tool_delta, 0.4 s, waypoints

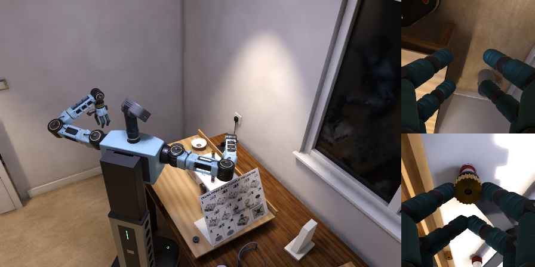R 209 1375 1481, 0 100 0, -91 0 -42, 21, tips 18 -18 131, 19 19 131, -19 5 126, -19 -6 126. L -615 1207 1692, 0 100 0, -70 0 71, 28, tips 19 22 131, 19 -22 131, -19 -21 131, -19 21 131. Base. Camera 1607, 2 60 80, 100 -3 0

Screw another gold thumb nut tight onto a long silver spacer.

R509484500501499620485t500519492i500473487m500488493r500512493 L501500500500500500501t500500500i500499500m500500500r500500500 B500500500
